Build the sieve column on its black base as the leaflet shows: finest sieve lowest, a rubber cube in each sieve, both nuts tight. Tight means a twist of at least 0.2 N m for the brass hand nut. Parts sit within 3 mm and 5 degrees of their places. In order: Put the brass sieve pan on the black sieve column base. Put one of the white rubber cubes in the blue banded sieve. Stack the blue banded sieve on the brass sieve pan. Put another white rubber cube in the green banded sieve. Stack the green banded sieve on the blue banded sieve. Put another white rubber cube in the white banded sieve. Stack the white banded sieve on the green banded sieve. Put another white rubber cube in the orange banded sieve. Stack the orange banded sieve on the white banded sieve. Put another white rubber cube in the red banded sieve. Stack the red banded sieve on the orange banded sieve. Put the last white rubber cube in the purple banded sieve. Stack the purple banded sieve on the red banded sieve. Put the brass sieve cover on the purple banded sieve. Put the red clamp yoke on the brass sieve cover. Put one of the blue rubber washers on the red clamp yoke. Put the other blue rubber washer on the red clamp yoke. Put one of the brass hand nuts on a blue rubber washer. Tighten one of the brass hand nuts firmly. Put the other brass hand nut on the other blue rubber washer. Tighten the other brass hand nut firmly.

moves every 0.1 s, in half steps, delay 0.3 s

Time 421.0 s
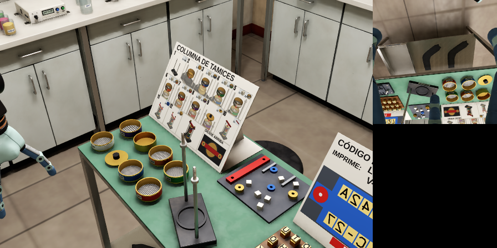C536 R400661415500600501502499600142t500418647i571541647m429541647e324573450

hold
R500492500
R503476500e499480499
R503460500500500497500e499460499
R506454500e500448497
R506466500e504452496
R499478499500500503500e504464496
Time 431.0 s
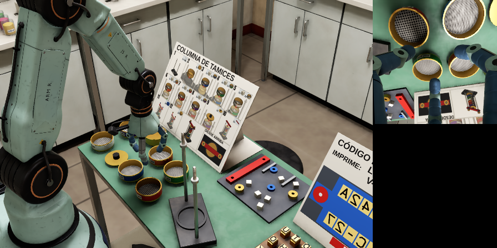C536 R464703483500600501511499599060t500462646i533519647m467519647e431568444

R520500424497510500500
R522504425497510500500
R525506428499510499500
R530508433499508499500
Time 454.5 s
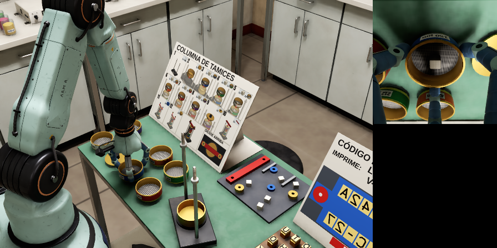C536 R448727496500600500489500599073t500456646i539522646m462522646e437581469

R532436440500514500500
R544444421500518500500
R546452413499520501500
R546454410497520500500
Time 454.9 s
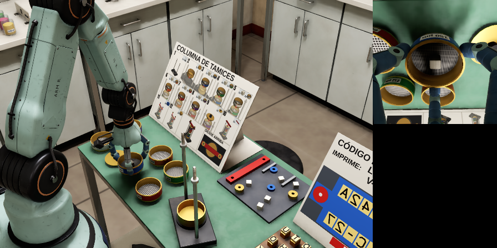C536 R450714491500600500493500600073t500456646i539522646m462522646e432572455

R546456413499520499500
R546464413499520499500
R548476414497520500500
R548492417497516500500
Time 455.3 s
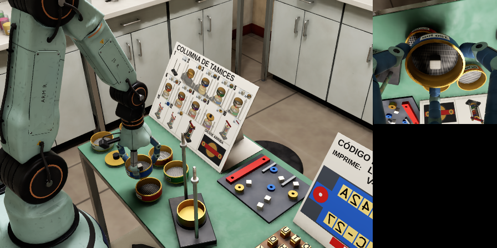C536 R459705476499600501506499600073t500456646i539522646m462522646e429567441

R548506422497514497500
R556516432497514497500
R565524446497512500500
R575530465497510500500
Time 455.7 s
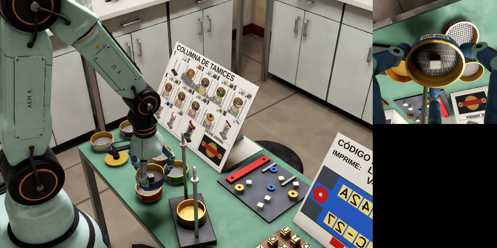C536 R471700455499600502521499598073t500456646i539522646m462522646e428565431

R577530483499510499500
R571528496499508499500
R561524504
R537514504499502499500
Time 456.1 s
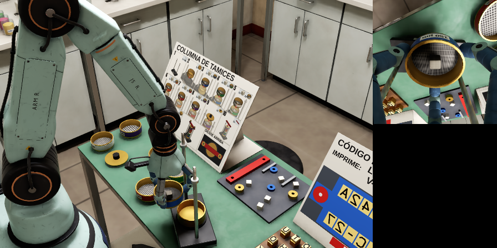C536 R485705445499600501529499596073t500456646i539522646m462522646e442569433

Ri485490496
R500500500
hold
R500504500
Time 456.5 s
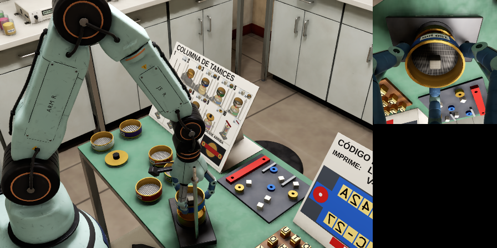C536 R495709446499600500532500595073t500456646i539522646m462522646e449572434

R500516500
R499530501
R499530501
R500522500t500509499i488492498m511494498
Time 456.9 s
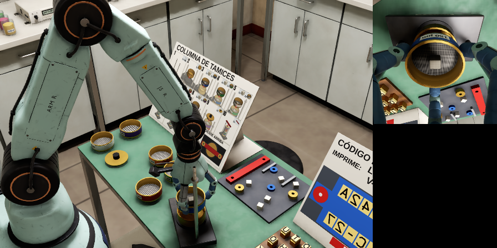C536 R495710446500600500532500595073t500456646i539522646m462522646e451573435

R499512499t500503500i496497500m504498500
Rt500499500i501501500m499501500
R500502500t500497500i503502500m497502500
Rt500495500i504502500m496502500
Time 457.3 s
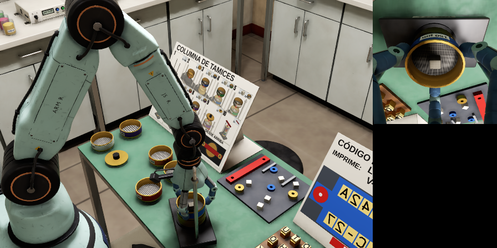C536 R495716446500600500532500595073t500456646i539522646m462522646e455576436

Rt500493500i505503500m494503500
Rt500496500m496502500
Rt500498500
hold
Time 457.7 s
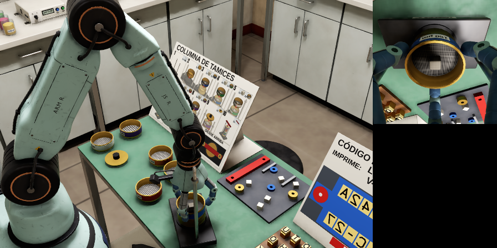C536 R495716446500600500532500595079t500452646i542524646m459524646e455576436

hold
R500472500
R499442499t500506500i495497500m506497500
R494426500500498500500t500512500i489494500m511494500
R490422502500494500500t500512500i489494500m511494500
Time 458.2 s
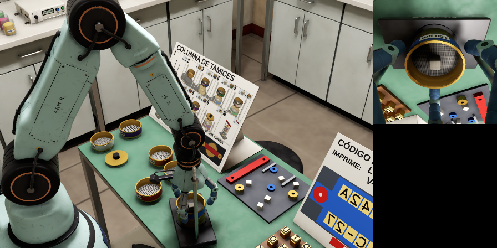C536 R495716446500600500532500595088t500448646i545526646m455526646e455576436

R489422503500492500500t500512500i490494500m510494500
R487422502500492500500t500512500i490494500m510494500
R487422502499490501500t500512500i490494500m510494500
R490422502499490501500t500511500i490494500m510494500
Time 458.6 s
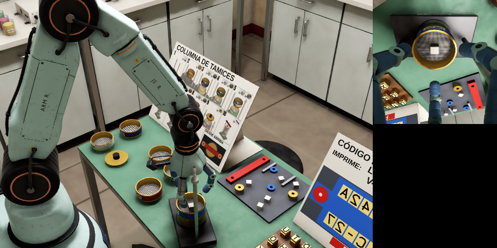C536 R494699446500600501530499595065t500460647i535520646m465520646e438567431

R502424504499490501500t500505500i496498500m504498500
R514426505500488500500t500504500i496498500m504498500
R541446505500486500500i498499499
R564468504499484501500t500506498i493496497m507496497
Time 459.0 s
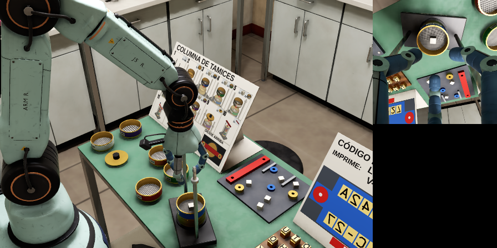C536 R492682447501600500523500597037t500475647i524514647m477513646e424564428

R578496503499486501500t500502499i498499499m502499499
R582518504500488500500t500505498i494497498m506497498
R578534506500490500500t500499501i501501501m499501501
R574540507500490500500t500502499i497498499m503498499
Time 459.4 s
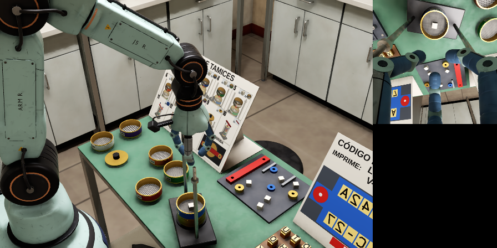C536 R500672448500600500513500599030t500478646i521512645m480512646e427564428

R574550510501490499500t500496501i502501502m497502502
R573560515500492497500i502501502m497501502
R568572521500492497500
R562580526501490499500t500499501
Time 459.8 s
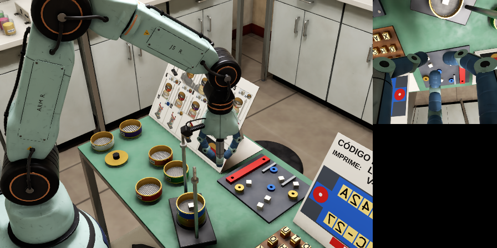C536 R519679449499600500504500600023t500481645i517510645m483510645e448572433

R561584528501490499500
R559586527500490497500
R562586529500490497500
R561580528501492499500
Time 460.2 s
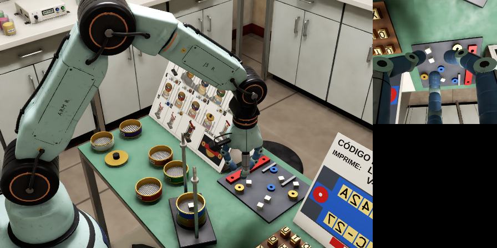C536 R531693453499600500498500600029t500477646i520511647m480511647e462580436

R555568523501492499500
R543550518500494497500
R523528510500496497500
R507508504
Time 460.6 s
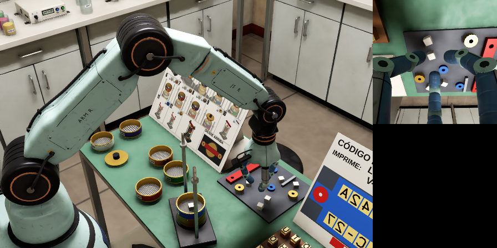C536 R546713460499600500490500600030t500477647i520511647m480511647e480599442

hold
hold
R499514499501494499500
R499528499500490500500
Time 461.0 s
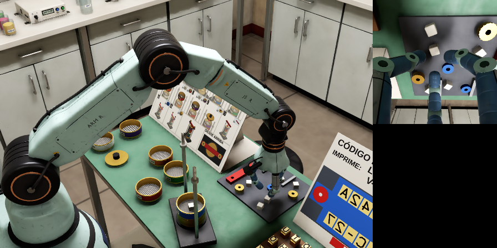C536 R550718461500600500487500599030t500477647i520511647m480511647e482603443

R499532499500492500500
R501528501
R500524500
R500520500
